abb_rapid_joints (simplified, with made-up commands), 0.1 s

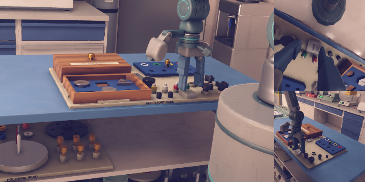R joints -35 31 131 0 18 -2, 358 226 49, 0 0 -100, -59 81 0, 53. Torso joints 236. Base. Camera -906 343 455, 94 2 -33, 5 -100 8
MoveAbsJ [-34.6,30.6,131.2,0.3,18.0,-1.7], v10, fine, tool0;
g_MoveTo 53.5;
Set_torso [236.3];
Set_base [0.0,0.0,0.0];

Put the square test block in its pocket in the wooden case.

MoveAbsJ [-34.6,31.0,131.1,0.3,17.9,-1.7], v20, fine, tool0;
